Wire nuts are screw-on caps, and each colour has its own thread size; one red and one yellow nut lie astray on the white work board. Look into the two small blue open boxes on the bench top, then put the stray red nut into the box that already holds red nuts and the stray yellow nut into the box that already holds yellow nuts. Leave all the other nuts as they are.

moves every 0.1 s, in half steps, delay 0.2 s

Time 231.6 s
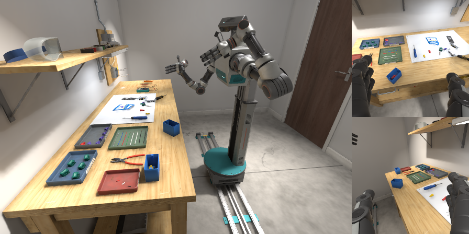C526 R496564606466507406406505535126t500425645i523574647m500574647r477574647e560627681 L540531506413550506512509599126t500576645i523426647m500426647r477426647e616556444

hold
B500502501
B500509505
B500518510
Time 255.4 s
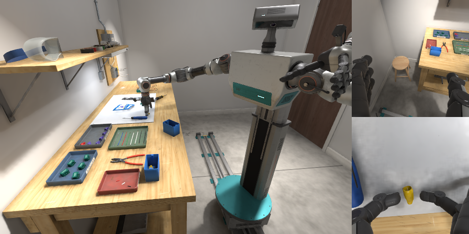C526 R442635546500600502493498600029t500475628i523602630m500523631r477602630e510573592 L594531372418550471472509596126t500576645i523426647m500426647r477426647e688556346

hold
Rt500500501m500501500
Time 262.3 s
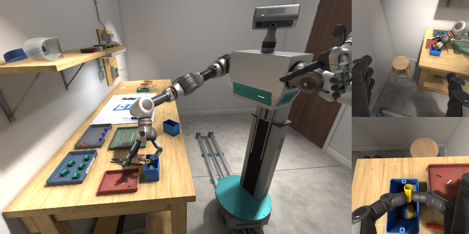C526 R468617387508582443401500486006t500485628i523591639m500509631r477583643e515563485 L594531372418550471472509596126t500576645i523426647m500426647r477426647e688556346

hold
hold
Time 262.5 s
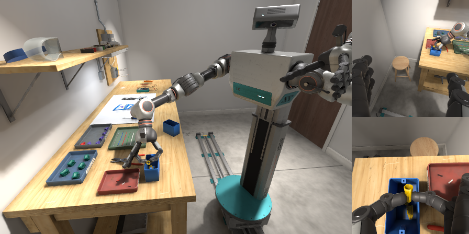C526 R468618387508582443401500486006t500485628i523591639m500509631r477583643e515563485 L594531372418550471472509596126t500576645i523426647m500426647r477426647e688556346

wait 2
Rt500502499m500497498
Rt500501500m500499500
Rt500499500m500501500
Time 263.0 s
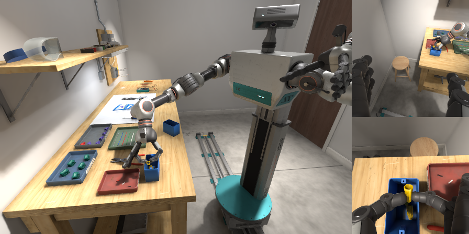C526 R468618387508582443401500486006t500485628i523591639m500509631r477583643e515563485 L594531372418550471472509596126t500576645i523426647m500426647r477426647e688556346

Rt500498500m500502500
Rt500497500m500503500
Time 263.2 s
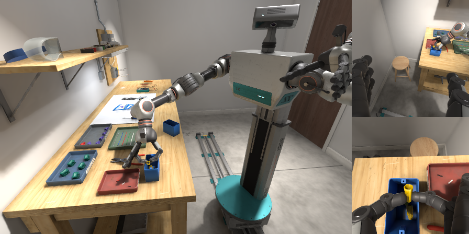C526 R468618387508582443401500486006t500485629i523591639m500509631r477583643e515563485 L594531372418550471472509596126t500576645i523426647m500426647r477426647e688556346

Rt500495500i500503498m500507500r500505497
Rt500490501i500506495m500512499r500512493
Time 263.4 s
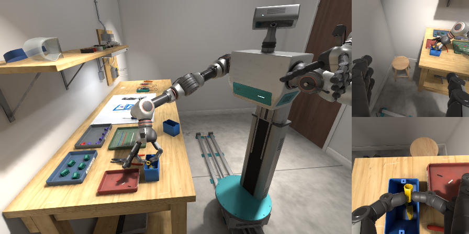C526 R468618387508582443401500486007t500485629i523591639m500509631r477583643e515563485 L594531372418550471472509596126t500576645i523426647m500426647r477426647e688556346

Rt500491500i500505496m500511499r500513491
Rt500494501i500504497r500513491
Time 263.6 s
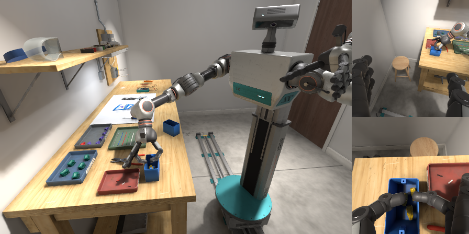C526 R468618387508582443401500486013t500482629i523592638m500513631r477585642e515563485 L594531372418550471472509596126t500576645i523426647m500426647r477426647e688556346

Rt500498500i500505496m500504500r500509493
Ri500504497r500507494
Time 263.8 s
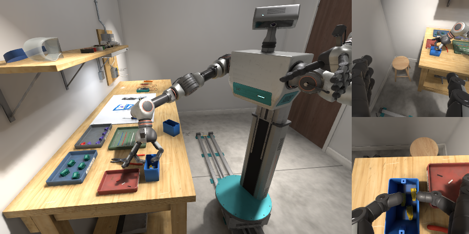C526 R468618387508582443401500486024t500478629i523593637m500519631r477592638e515563485 L594531372418550471472509596126t500576645i523426647m500426647r477426647e688556346

Ri500504497
Ri500504497r500502498
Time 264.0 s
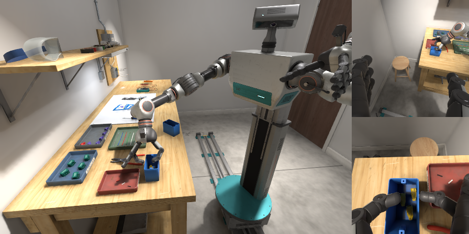C526 R468618387508582443401500486029t500475629i523595635m500522630r477600632e515563485 L594531372418550471472509596126t500576645i523426647m500426647r477426647e688556346

Ri500504496r500502498
Ri500504496
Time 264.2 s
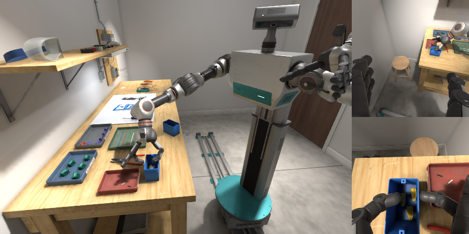C526 R468618387508582443401500486029t500475629i523597634m500523630r477599632e515563485 L594531372418550471472509596126t500576645i523426647m500426647r477426647e688556346

Ri500504496
hold
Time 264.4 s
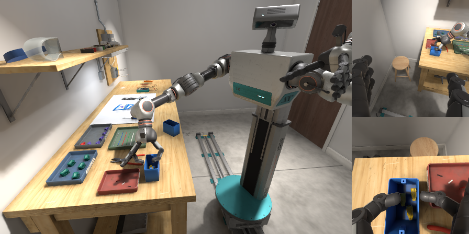C526 R468618387508582443401500486029t500475629i523599633m500523630r477599632e515563485 L594531372418550471472509596126t500576645i523426647m500426647r477426647e688556346

hold
R500488500r500503498
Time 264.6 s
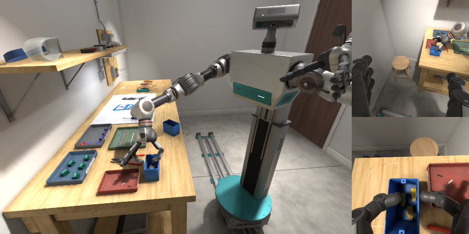C526 R468618387508582443401500486029t500475629i523601630m500523630r477598633e515563485 L594531372418550471472509596126t500576645i523426647m500426647r477426647e688556346

R500474500
R500458504500504500500r500504496
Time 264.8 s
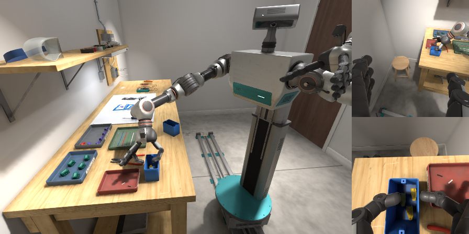C526 R468617387508582443401500486029t500475629i523602629m500523630r477598633e515563485 L594531372418550471472509596126t500576645i523426647m500426647r477426647e688556346

R501442506498508500500
R503428510498518500500
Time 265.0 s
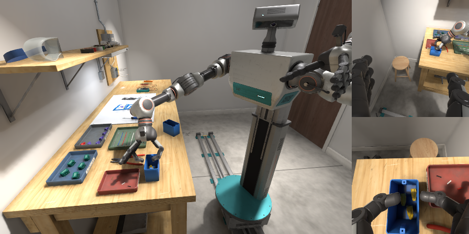C526 R468615387508582443401500486029t500475629i523602629m500523630r477600632e514563486 L594531372418550471472509596126t500576645i523426647m500426647r477426647e688556346

R508420513498528500500
R510422517498530500500e471498548
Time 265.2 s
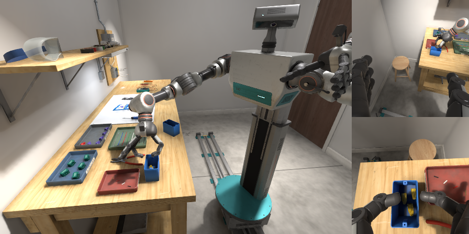C526 R468606388505582443400500491029t500475629i523602629m500523630r477602630e509563493 L594531372418550471472509596126t500576645i523426647m500426647r477426647e688556346

R510428517498530498500
R508432517498532498500
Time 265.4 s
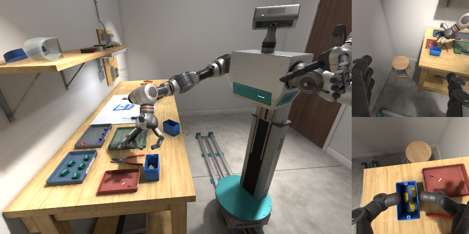C526 R469600389499581442400499500029t500475629i523602629m500523630r477602629e507563496 L594531372418550471472509596126t500576645i523426647m500426647r477426647e688556346

R508434519498532498500
R510432521498532498500
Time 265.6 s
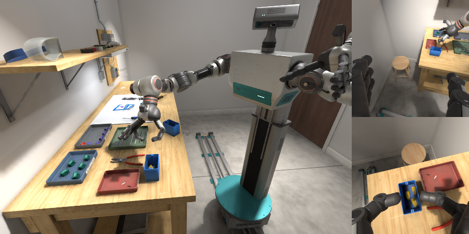C526 R470591391492581442401499512029t500475629i523602629m500523630r477602629e504562500 L594531372418550471472509596126t500576645i523426647m500426647r477426647e688556346

R511432523500532500500
R509434523500528500500
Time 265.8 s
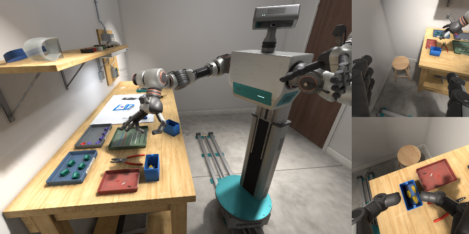C526 R470582394483580443404500527029t500475629i523602629m500523630r477602629e501558505 L594531372418550471472509596126t500576645i523426647m500426647r477426647e688556346

R510438521500524500500
R508452517500516500500
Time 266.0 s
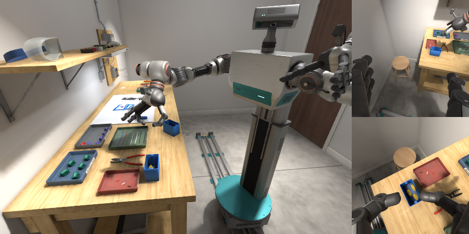C526 R472574397476580445408500539029t500475629i523603629m500523630r477602629e500554507 L594531372418550471472509596126t500576645i523426647m500426647r477426647e688556346

R504466514500510500500
R501484508
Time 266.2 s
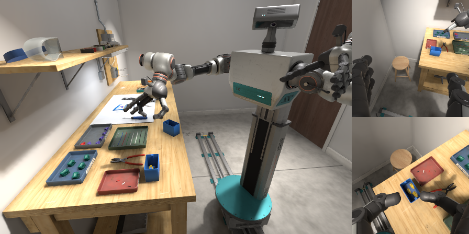C526 R472569399473580446411500545029t500475629i523603629m500523630r477602629e499552507 L594531372418550471472509596126t500576645i523426647m500426647r477426647e688556346

hold
hold
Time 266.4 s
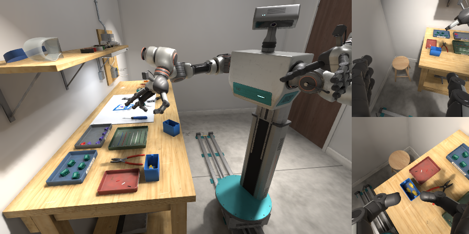C526 R473565401470580447413500549029t500475629i523603629m500523630r477602629e499549508 L594531372418550471472509596126t500576645i523426647m500426647r477426647e688556346

hold
hold
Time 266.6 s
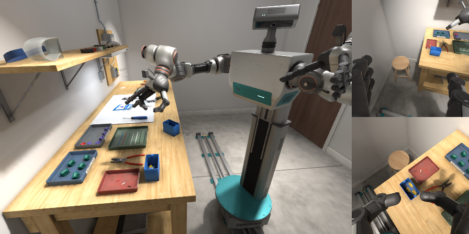C526 R473565401470580448413500549029t500475629i523603629m500523630r477602629e499549508 L594531372418550471472509596126t500576645i523426647m500426647r477426647e688556346

hold
hold
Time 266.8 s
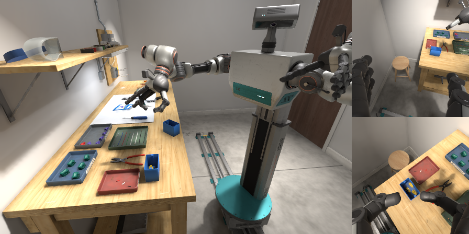C526 R473565401470580448413500549029t500475629i523603629m500523630r477602629e499549508 L594531372418550471472509596126t500576645i523426647m500426647r477426647e688556346

hold
hold
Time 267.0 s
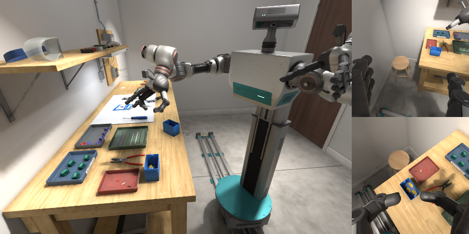C526 R473565401470580448413500549029t500475629i523603629m500523630r477602629e499549508 L594531372418550471472509596126t500576645i523426647m500426647r477426647e688556346

hold
hold
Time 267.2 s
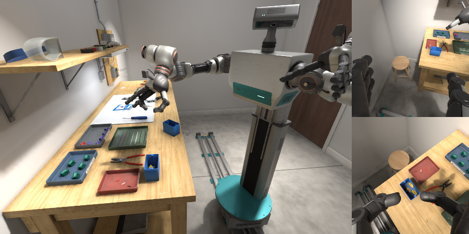C526 R473565401470580448413500549029t500475629i523603629m500523630r477602629e499549508 L594531372418550471472509596126t500576645i523426647m500426647r477426647e688556346

done
